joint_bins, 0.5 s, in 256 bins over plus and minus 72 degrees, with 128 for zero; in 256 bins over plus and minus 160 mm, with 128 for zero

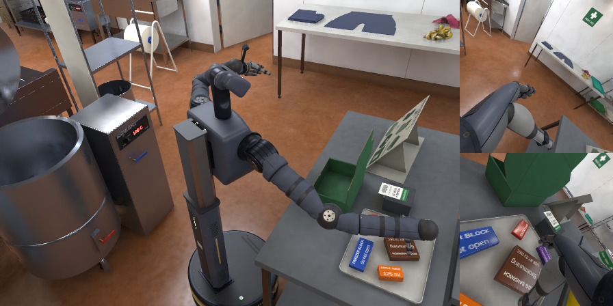R joints 15 67 17 43 90 -96 -98, 385 -691 914, 9 -2 -100, 64 77 4, 96, tips 15 -20 119, 21 114 119, 4 114 120, -13 115 117, -28 112 97. L joints 73 61 -36 139 49 -109 147, 492 265 1242, 78 -41 -46, -37 -91 19, 96, tips 15 12 123, 21 -106 124, 4 -106 125, -13 -107 122, -28 -104 102. Torso joints 706. Base. Camera -591 -1058 2104, 41 66 -63, 81 -58 -8

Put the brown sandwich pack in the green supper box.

131 126 125 124 126 130 124 255 128 128 128 128 128 128 128 128 128 128 128 128 128 128 128 128 128 128 128 128 128 128 255 128 128 128 128 128 128 128 128 128 128 128 128 128 128 128 128 128 128 128
